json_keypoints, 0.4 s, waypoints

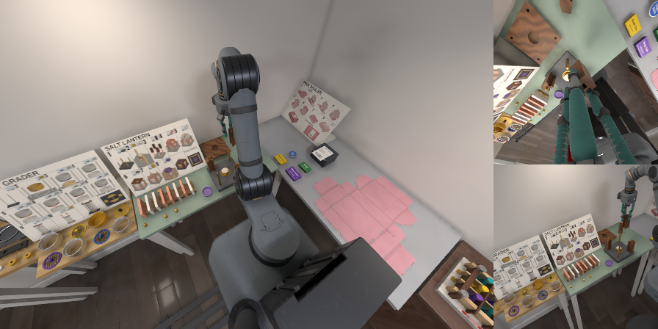R 571 -121 268, 1 0 -100, -5 -100 0, 38. Base. Camera 2 131 840, 50 -31 -81, -52 -85 0
{"arm": {"points": [570.2, -120.6, 388.0, 572.5, -91.9, 267.9, 569.6, -149.8, 268.0]}, "base": [0.0, 0.0, 0.000]}

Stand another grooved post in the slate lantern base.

{"arm": {"points": [583.5, -88.2, 385.2, 585.0, -62.0, 265.2, 583.8, -115.0, 265.3]}}
